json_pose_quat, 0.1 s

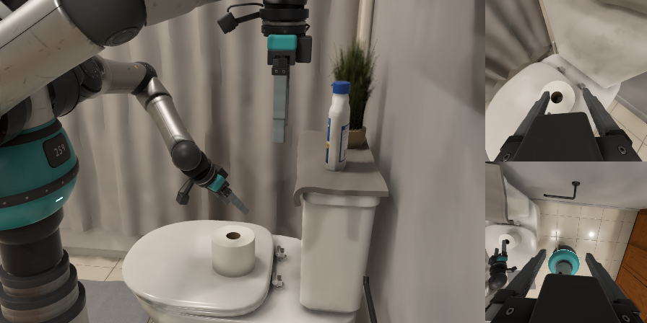R 447 14 557, 0 0 -100, 0 -100 0, 80. L 312 416 220, 42 48 -77, 74 -67 -1, 66. Camera 478 -643 742, -13 93 -35, 99 14 0
{"right": {"position": [0.447, 0.014, 0.557], "rotation": [0.000, -1.000, 0.000, 0.000], "gripper": 0.080}, "left": {"position": [0.312, 0.416, 0.220], "rotation": [0.143, -0.860, -0.380, -0.310], "gripper": 0.066}}

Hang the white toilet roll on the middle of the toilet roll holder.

{"right": {"position": [0.447, 0.014, 0.538]}, "left": {"position": [0.313, 0.416, 0.202], "rotation": [0.143, -0.860, -0.380, -0.311]}}
